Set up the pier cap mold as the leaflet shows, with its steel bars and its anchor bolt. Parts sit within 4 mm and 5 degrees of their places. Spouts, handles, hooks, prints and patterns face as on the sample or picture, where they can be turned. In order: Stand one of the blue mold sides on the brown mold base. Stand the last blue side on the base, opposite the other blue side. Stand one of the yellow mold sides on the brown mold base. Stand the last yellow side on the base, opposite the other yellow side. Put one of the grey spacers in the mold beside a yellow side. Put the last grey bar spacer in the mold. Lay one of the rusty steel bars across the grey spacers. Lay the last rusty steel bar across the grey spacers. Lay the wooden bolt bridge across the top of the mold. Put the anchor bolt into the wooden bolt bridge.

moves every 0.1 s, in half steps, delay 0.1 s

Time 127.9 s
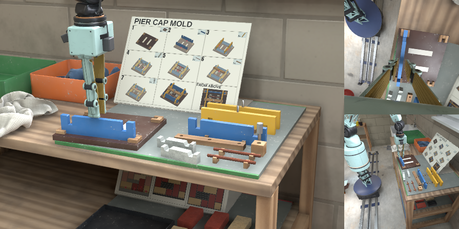C519 R443621612501600500535500594027e397434578

R585466495
R606482497499502502500
R612494497500504500500
R614500496500504500500
R614504496501504498500
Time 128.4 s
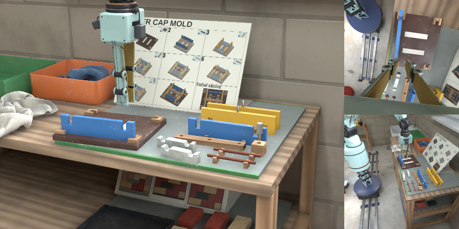C519 R467614611499600500536501593030e404436573

R614508496501504496500
R613510495
R614510496499504496500
R614512496
R614514498501504496500
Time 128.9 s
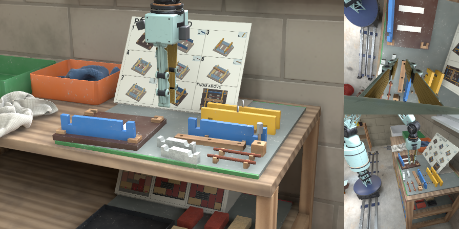C519 R496615610498600500539501592030e420448571

R613514495
R613516495502504494500
R610520497
R597524497499504496500
R580528498
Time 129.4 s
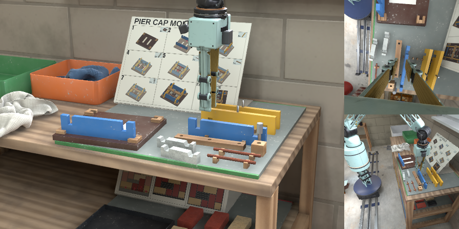C519 R525619609498600500542501591030e436465570

R557528499
R535526501502500494500
R515518500
R504510499
hold
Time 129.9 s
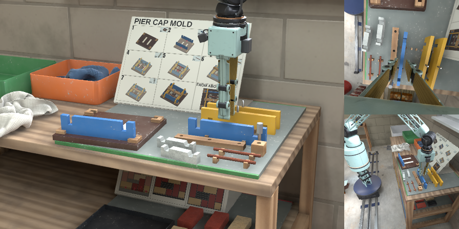C519 R535624608499600500542501591030e444477570

hold
R499510502
R499522502
R502540501
R502550501
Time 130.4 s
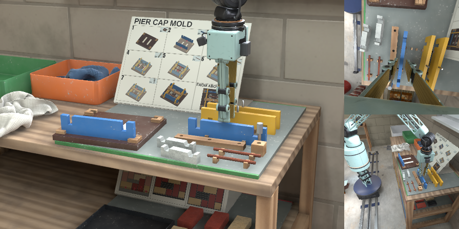C519 R535627608500600500542500591030e444478570

R500550500
R500544500
R500526500
R500516500
hold
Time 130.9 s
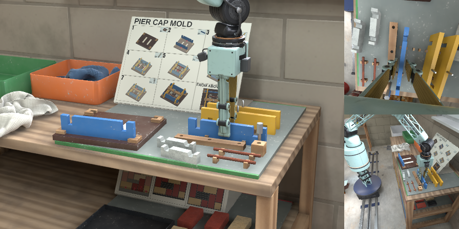C519 R536638608500600500542500591030e447484571

R500502500
hold
R500500500500500500470
hold
hold
hold
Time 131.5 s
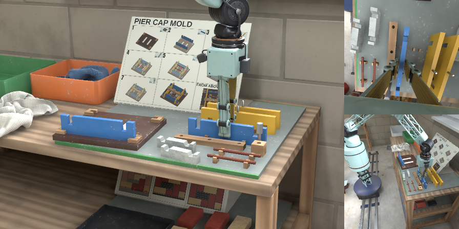C519 R536638608500600500542500591015e448484572

hold
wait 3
R500492500
R500478500
R500454500
R497436503
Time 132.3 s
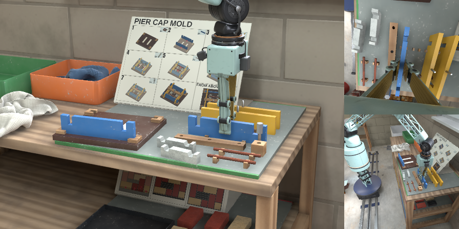C519 R535635608500600500542500591013e447483571

R479430512500500500500
R455440524
R430456537
R414470546499498502500
R405480554499496504500
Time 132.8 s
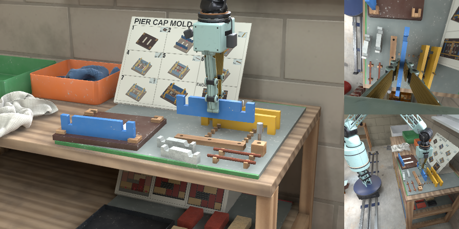C519 R525621614501600501542499591013e438470572

R403488556501496504500
R401494555500496506500
R402496553500496506500
R404498554501496504500
R404498554501496504500
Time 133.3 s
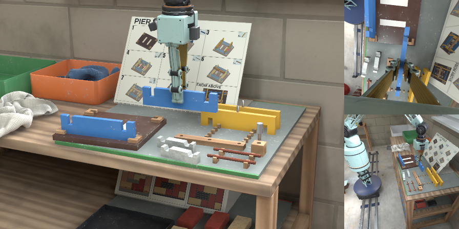C519 R500618628500600500539500592013e424458581

R403500556501496504500
R401500555501496504500
R401504555
R404504554501498504500
R409510551501496504500
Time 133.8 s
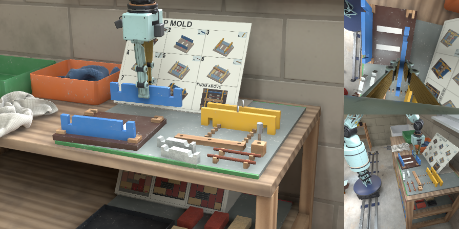C519 R474619643500600501536499593013e410451590

R417518545
R439526533
R462536522
R484538512503500505500
R495534503
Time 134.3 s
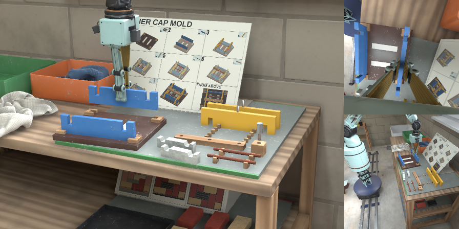C519 R457625652498600500535500594013e402450599

R501520498
R500508500
R500502500
hold
hold
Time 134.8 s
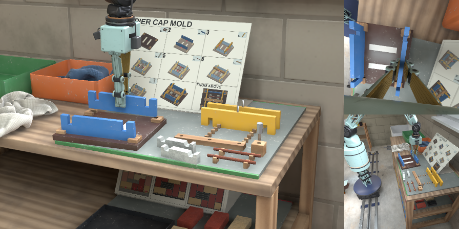C519 R457629652497600501535500594013e405453600

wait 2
R500502500
R500506500
R500508500
R500506500
hold
R502502501499500497500
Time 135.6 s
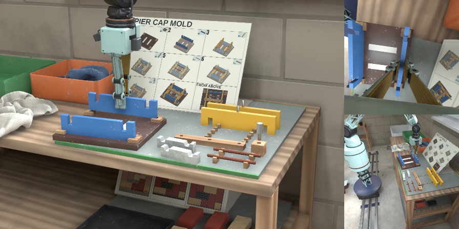C519 R457631652497600501535500594013e405454601

R503502503
R503504503
R504504501
R503506499
hold
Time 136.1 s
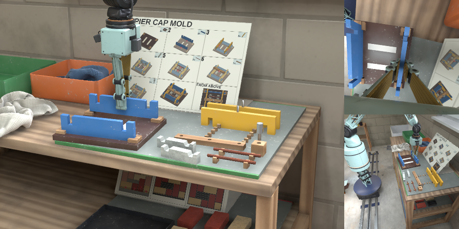C519 R458632653498600500535501594013e405455602

R501504496
hold
R499504496
R498506499499500497500
R497508501499500497500
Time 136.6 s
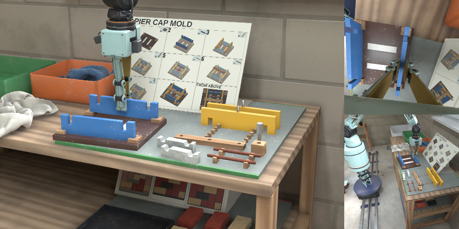C519 R458632652498600501535500594013e406455601

R497508503499500497500
R499506502499500497500
R499502502
hold
hold
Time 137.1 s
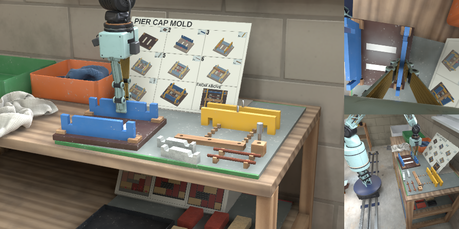C519 R458634652500600500535500594013e405456603

R500502500500500500512
hold
hold
hold
hold
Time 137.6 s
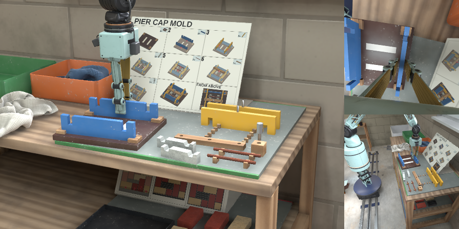C519 R458634652500600500535500594026e405456603

hold
R500488500
R500472500
R500448500
R503434499500500500506
R514430496
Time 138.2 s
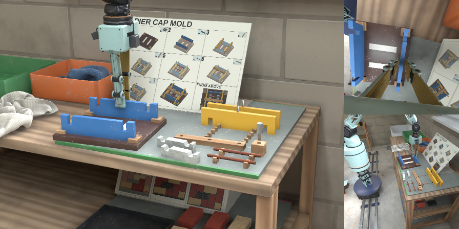C519 R458627653501600500535500594026e403453601

R532438491
R563456486
R588470481499502502500
R601484477
R606492477500504500500
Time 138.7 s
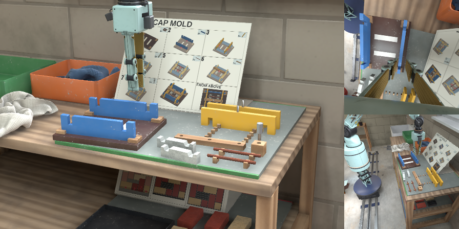C519 R472614649500600500536500593032e404448594

R608498477
R608504477
R608506477501504496500
R606504475
R606506475499504496500
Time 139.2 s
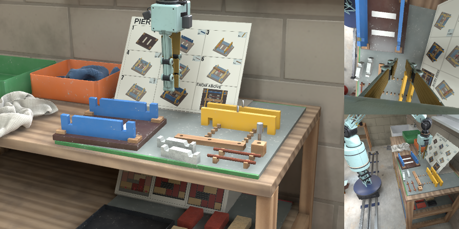C519 R499613643499600500539500592032e419459589

R606508477
R608510477499504496500
R606510477501504496500
R606512477
R601516477501502496500
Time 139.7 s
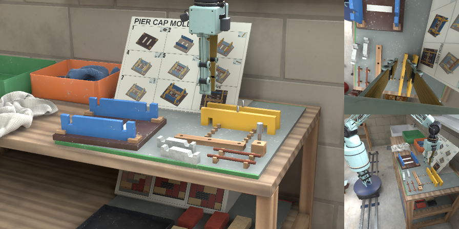C519 R527615636499600500541501591032e435474585

R590522480
R574526485501502496500
R549526490
R529524494
R511514497
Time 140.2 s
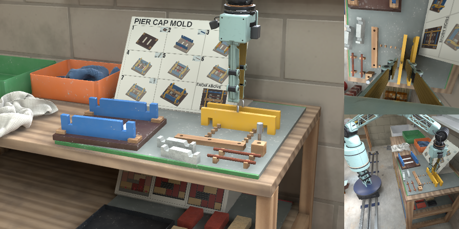C519 R546620632498600500542500591032e447493582

R504508501
hold
hold
hold
R500502500
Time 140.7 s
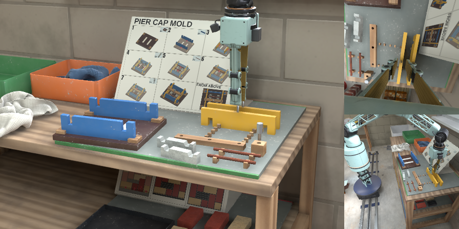C519 R546621632500600500542500591032e448494582

hold
hold
R500510500
R500524500
R500546500
R500558500
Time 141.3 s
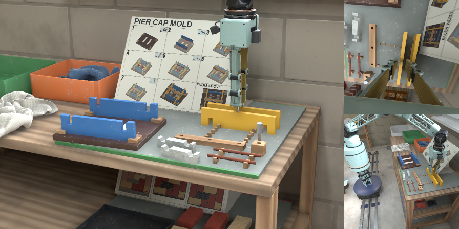C519 R547624632500600500542500591032e448495583

R500558500
R500550500
R500532500
R500518500
R500508500
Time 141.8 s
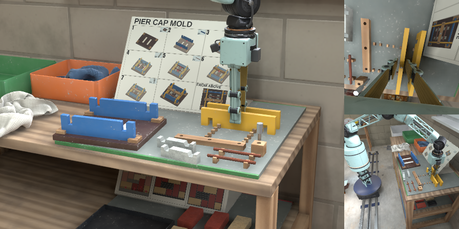C519 R546637632500600500542500591032e451502584

hold
hold
R500500500500500500468
hold
R500500500
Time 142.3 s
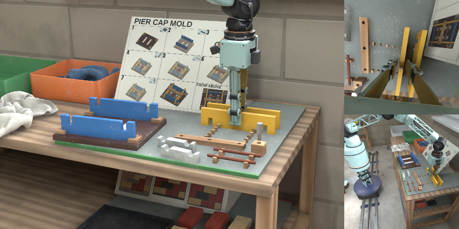C519 R547638632500600500542500591026e451503584

hold
hold
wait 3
R500488500
R500474500
R496448499
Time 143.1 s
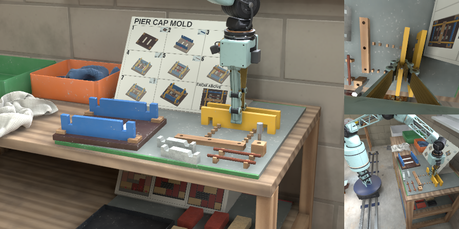C519 R547637632500600500542500591013e451502584

R490428499500502500500
R471418497500508500500
R455426496497518501500
R445446495497528501500
R441462494499534504500
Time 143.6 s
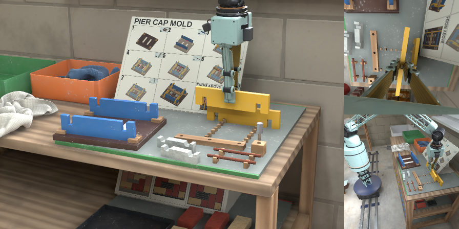C519 R540619631502600501550499586013e444487582

R440474492499538504500
R439478494499538504500
R439484494499538504500
R437488495499538504500
R435490494499538504500
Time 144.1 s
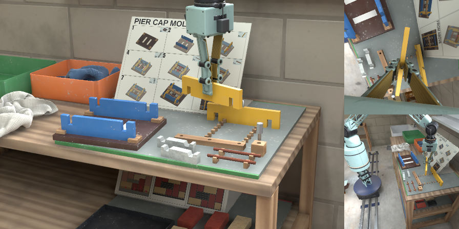C519 R524613629501600500577499564013e434470581

R435492494499540502500
R435496492499540502500
R435498492499538504500
R435498492499538504500
R435500494499538504500
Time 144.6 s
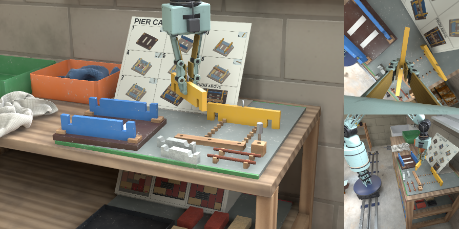C519 R507612628501600500594499533013e425458580

R435500494499538502500
R437500493499538502500
R437502493499538502500
R435502494499538504500
R435504494499538504500
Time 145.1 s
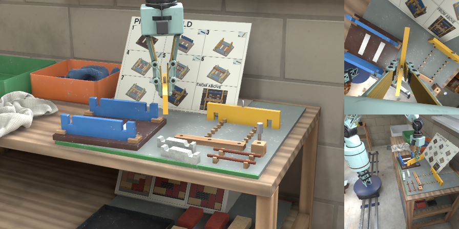C519 R490613626502600500600498498013e416449580

R435506492499538504500
R435510492501536503500
R437514495501530503500
R449516495499520502500
R468520496
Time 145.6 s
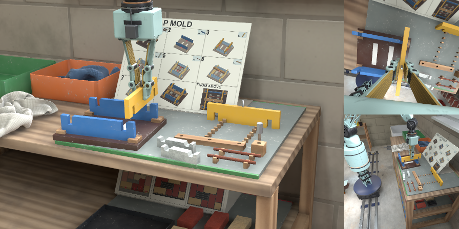C519 R473615625501600501594499467013e408443580

R486516498
R496508499
R500502500
hold
hold
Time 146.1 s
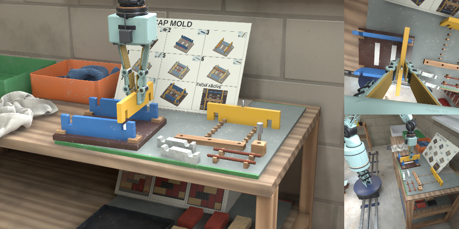C519 R470618624500600500594500465013e408443581

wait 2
R500508500
R500516500
R500526500
R500528500
R500526500
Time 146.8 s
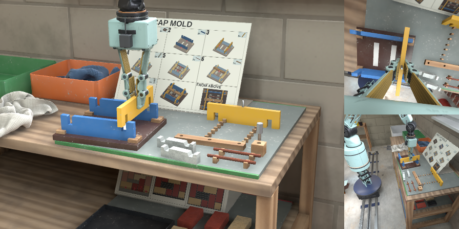C519 R470622624500600500594500465013e409445582

R500522500
R500516500
R500514500
R500512500
R500512500
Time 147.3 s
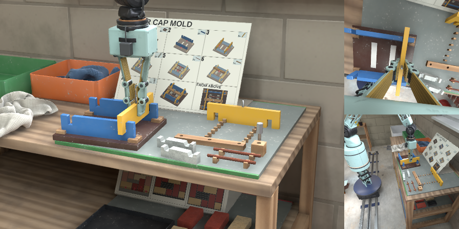C519 R470627624500600500594500465013e412448584

R500516500
R500520500
R500522500
R500518500
R500512500
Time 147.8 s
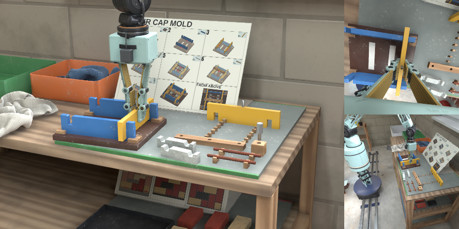C519 R470632624500600500594500465013e414451585

R500508500
R500504500
hold
hold
R500502500500502500512
hold
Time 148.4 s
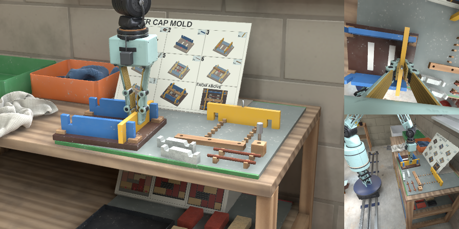C519 R470634624500600500594499465013e415452586

hold
hold
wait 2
R500486500
R500470500
R500442500
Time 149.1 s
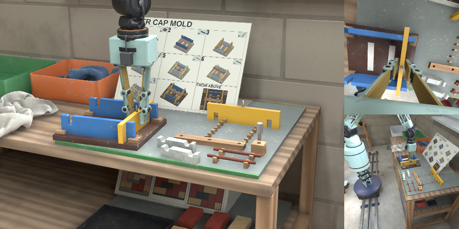C519 R470633624500600500593500464026e414452586

R502424501
R506416502
R514426502499498502506
R539446510499490502500
R560464515499480502500
